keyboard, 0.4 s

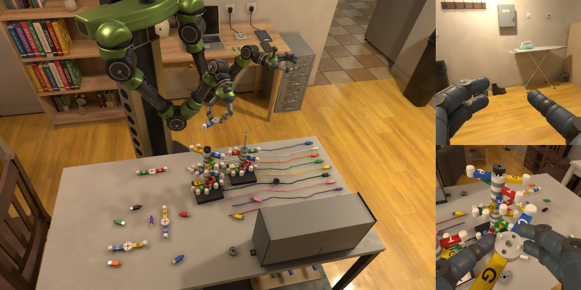R 10 800 938, -32 50 -81, -95 -22 24, 26, tips 0 -23 145, 12 18 145, -12 23 146. L 400 738 1296, 100 2 -5, -5 14 -99, 43, tips 0 31 145, 12 -30 146, -12 -30 146. Base. Camera 1837, 2 72 70, 100 -2 0

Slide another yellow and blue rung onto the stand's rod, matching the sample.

R> d85 r20 s14 q3 x18 thumb 0 7 -2 index 0 -6 -1 middle 0 -6 -1
